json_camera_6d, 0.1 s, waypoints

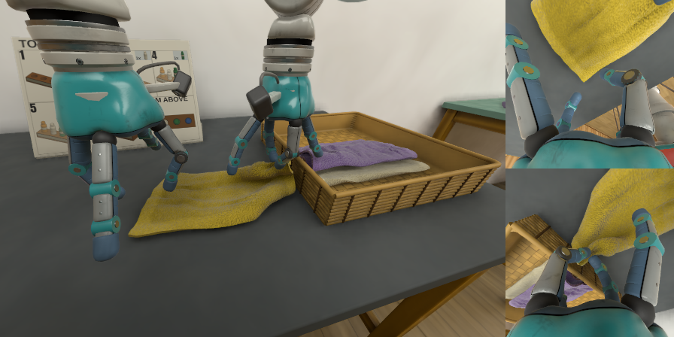R 40 -12 292, -2 85 52, -36 -49 79, 0, tips 0 -7 121, 75 0 122, 0 7 119, -83 0 119. L -135 22 220, -1 85 53, 97 -12 22, 43, tips 0 28 123, 96 0 109, 0 -28 123, -96 0 109. Base. Head 10 32. Camera 210, 0 -85 -53
{"right": {"position": [0.040, -0.012, 0.292], "rotation": [-0.932, 0.174, -0.318, -0.362, -0.492, 0.792], "gripper": 0.000, "thumb": [0.000, -0.007, 0.121], "index": [0.075, 0.000, 0.122], "middle": [0.000, 0.007, 0.119], "ring": [-0.083, 0.000, 0.119]}, "left": {"position": [-0.135, 0.022, 0.220], "rotation": [-0.251, -0.512, 0.821, 0.968, -0.124, 0.218], "gripper": 0.043, "thumb": [0.000, 0.028, 0.123], "index": [0.096, 0.000, 0.109], "middle": [0.000, -0.028, 0.123], "ring": [-0.096, 0.000, 0.109]}, "base": [0.000, 0.000, 0.000], "head": [0.175, 0.560]}

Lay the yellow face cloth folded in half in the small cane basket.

{"right": {"position": [0.044, -0.008, 0.296], "rotation": [-0.934, 0.172, -0.313, -0.356, -0.492, 0.794], "gripper": 0.000, "thumb": [0.000, 0.018, 0.099], "index": [0.075, 0.000, 0.122], "middle": [0.000, -0.026, 0.087], "ring": [-0.084, 0.000, 0.118]}, "left": {"position": [-0.129, 0.025, 0.224], "rotation": [-0.156, -0.520, 0.839, 0.988, -0.080, 0.134], "gripper": 0.043, "thumb": [0.000, 0.028, 0.123], "index": [0.096, 0.000, 0.109], "middle": [0.000, -0.028, 0.123], "ring": [-0.096, 0.000, 0.108]}, "base": [-0.001, 0.000, 0.000], "head": [0.166, 0.558]}
